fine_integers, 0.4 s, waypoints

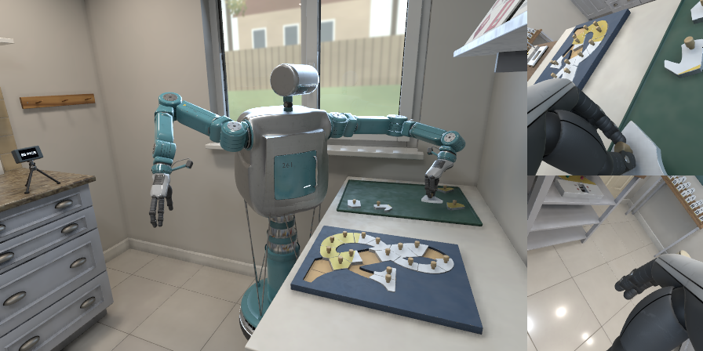R 198 -540 122, -5 0 -100, 88 -47 -5, 96, tips 15 -12 123, 21 106 124, 4 106 125. L 435 444 83, -1 0 -100, -23 97 1, 2, tips 15 -35 124, 16 -59 125, 7 -44 65. Base. Camera 1211 -623 527, -88 39 -28, 42 91 -4
19807,-53977,12216,-26705,-15992,652,9600,1502,-1203,12307,2122,10564,12425,404,10633,12533,43456,44444,8328,3700,-31135,-73,164,1497,-3507,12423,1604,-5944,12500,669,-4398,6547,0,0,0

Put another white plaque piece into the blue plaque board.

19812,-53972,12215,-26704,-15993,650,9600,1500,-1198,12309,2123,10560,12426,403,10630,12534,48166,39000,8342,10415,-29610,-112,85,1538,-4159,12240,1687,-5359,12318,662,-4396,6530,7,-17,1
